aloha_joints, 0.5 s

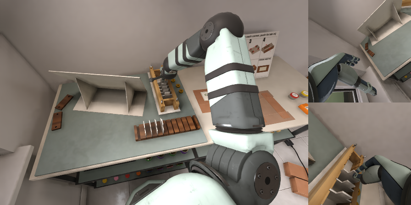R joints 127 25 5 96 23 19 -1, 591 -385 123, 13 -10 -99, 88 -45 16, 0, tips 13 34 104, 15 45 105, 6 38 53, -9 36 47. L joints 162 -11 -64 124 -63 -23 -30, 391 342 351, -1 0 -100, -97 25 1, 81, tips 13 10 103, 18 -89 104, 3 -89 105, -11 -90 102. Torso joints 747. Base. Head -31 53. Camera 118 -39 672, 51 -31 -80, -51 -86 0
[2.832, -0.185, -1.113, 2.163, -1.106, -0.396, -0.518, 1.00, 0.013, 0.010, 0.103, 0.018, -0.089, 0.104, 0.003, -0.089, 0.105, -0.011, -0.090, 0.102, 2.217, 0.433, 0.091, 1.682, 0.396, 0.334, -0.015, 0.00, 0.013, 0.034, 0.104, 0.015, 0.045, 0.105, 0.006, 0.038, 0.053, -0.009, 0.036, 0.047, 0.747, 0.000, 0.000, 0.000, -0.540, 0.929]

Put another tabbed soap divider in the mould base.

[2.832, -0.186, -1.113, 2.164, -1.106, -0.396, -0.518, 1.00, 0.013, 0.010, 0.103, 0.018, -0.089, 0.104, 0.003, -0.089, 0.105, -0.011, -0.090, 0.102, 2.174, 0.445, 0.091, 1.665, 0.365, 0.359, -0.018, 0.00, 0.014, 0.043, 0.101, 0.016, 0.036, 0.102, 0.006, 0.038, 0.052, -0.009, 0.036, 0.047, 0.747, 0.000, 0.000, 0.000, -0.542, 0.928]
